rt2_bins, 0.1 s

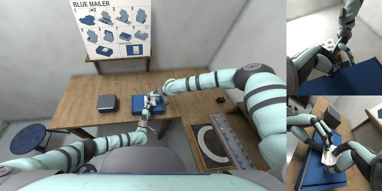R 461 -69 78, -2 -4 -100, 45 89 -4, 44, tips 13 11 104, 18 67 106, 3 68 105. L 424 -47 86, 88 -39 -26, -35 -19 -92, 5, tips 11 -30 104, 18 -47 105, 4 -48 104. Base. Head 0 52. Camera 79 -1 661, 59 0 -80, 0 -100 0

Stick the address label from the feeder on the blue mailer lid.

0 128 128 128 128 128 128 101 128 128 128 128 129 128 128 128 128 128 128 128 128 128 128 207 128 129 128 128 127 128 128 127 128 128 128 128 128 128
